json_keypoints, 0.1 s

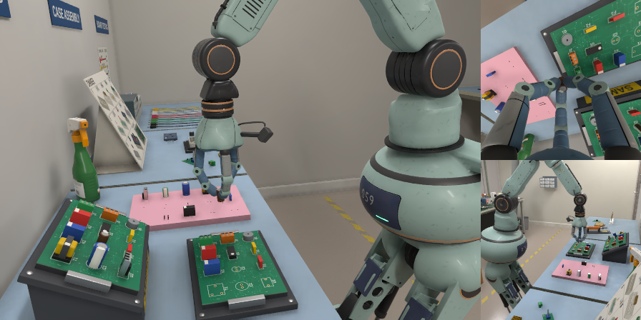R 445 18 120, 0 0 -100, 84 54 0, 7, tips 0 -9 145, 11 6 146, -11 7 146. Base. Camera 587 687 400, -25 -92 -31, -96 27 -3
{"arm": {"points": [444.5, 18.9, 240.0, 433.4, 11.2, 120.0, 456.0, 25.7, 120.0], "thumb": [0.0, -8.6, 145.3], "index": [11.2, 6.2, 145.6], "middle": [-10.9, 6.9, 145.5]}, "base": [0.0, 0.0, 0.000]}

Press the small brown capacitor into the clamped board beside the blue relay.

{"arm": {"points": [446.7, 69.1, 232.5, 419.0, 59.4, 112.5, 474.5, 77.8, 112.4], "thumb": [0.0, 21.7, 122.4], "index": [-26.8, -13.8, 109.6], "middle": [25.7, -15.0, 108.6]}, "base": [0.0, -0.1, 0.000]}
